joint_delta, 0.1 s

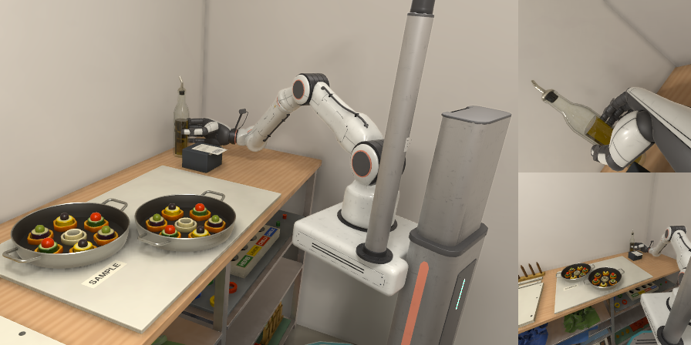R joints 14 61 73 100 74 -74, 895 55 119, 29 96 -1, 96 -29 1, 54, tips 21 29 176, 30 104 178, 6 104 178, -18 104 173, -39 101 155. Torso joints 530. Base. Camera -501 1053 599, 65 -68 -35, -70 -71 8

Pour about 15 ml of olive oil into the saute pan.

R505451511447482529486t503540488i500477494m500488496r500494499l500500500 B500500500
